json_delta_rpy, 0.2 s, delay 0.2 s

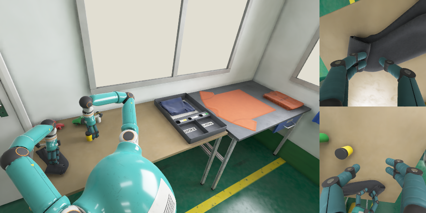R 370 -241 952, -1 0 -100, -89 46 1, 59, tips 0 -39 145, 12 37 147, -12 38 147. L 503 -56 842, -11 18 -98, 53 -82 -21, 28, tips 0 23 145, 12 -22 147, -12 -22 147. Base. Camera -244 396 1727, 23 -80 -55, -94 -33 8

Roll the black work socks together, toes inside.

{"right": {"grip": 0.48}, "left": {"position": {"x": -5.1, "y": 9.0, "z": 16.5}, "rotation": {"roll": -2.9, "pitch": -2.4, "yaw": 1.3}, "grip": 0.23}}
